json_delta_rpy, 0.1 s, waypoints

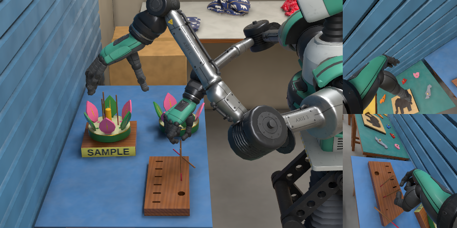R 426 -122 940, 6 5 -100, 70 71 8, 7, tips 17 31 107, 18 63 108, 7 43 74, -10 41 66, -22 39 59. L 555 246 1306, 1 0 -100, -100 0 -1, 96, tips 15 12 123, 21 -106 124, 4 -106 125, -13 -107 122, -28 -104 102. Base. Camera 396 1381 1831, 3 -88 -47, -100 -3 -1

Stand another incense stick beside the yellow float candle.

{"right": {"position": {"x": 1.3, "y": 0.1, "z": -22.3}, "rotation": {"roll": -0.6, "pitch": 0.7, "yaw": -0.1}, "thumb": {"thumb_x": 0.0, "thumb_y": 0.2, "thumb_z": 0.3}, "index": {"index_x": -0.3, "index_y": -0.2, "index_z": -0.5}, "middle": {"middle_x": 0.0, "middle_y": 0.1, "middle_z": 0.1}, "ring": {"ring_x": -0.1, "ring_y": 0.0, "ring_z": -0.1}, "little": {"little_x": 0.2, "little_y": 0.3, "little_z": -0.5}}, "left": {"position": {"x": -0.4, "y": -0.4, "z": 0.3}, "rotation": {"roll": 0.0, "pitch": 0.4, "yaw": 0.0}}, "base": {"forward": -0.1, "left": -0.3, "turn_left": 0.0}}
